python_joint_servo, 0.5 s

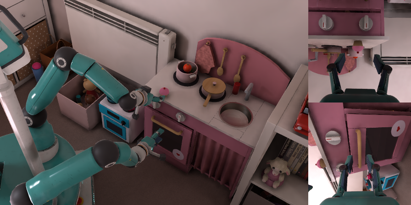R joints -17 60 106 -26 -47 80, 611 118 375, 67 68 -29, -19 -22 -96, 39. L joints -23 30 102 -88 68 113, 599 215 564, 60 61 -52, -70 71 3, 77. Torso joints 6. Camera 373 -817 1625, 15 67 -73, 98 -18 3
right.servo_j([-0.294, 1.046, 1.847, -0.460, -0.813, 1.400])
right.gripper.move(0.039)
left.servo_j([-0.407, 0.526, 1.776, -1.532, 1.191, 1.973])
left.gripper.move(0.077)
torso.move(0.006)

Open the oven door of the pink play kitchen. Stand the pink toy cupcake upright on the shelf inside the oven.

right.servo_j([-0.290, 1.080, 1.825, -0.465, -0.859, 1.412])
right.gripper.move(0.036)
left.servo_j([-0.405, 0.538, 1.768, -1.553, 1.188, 2.010])
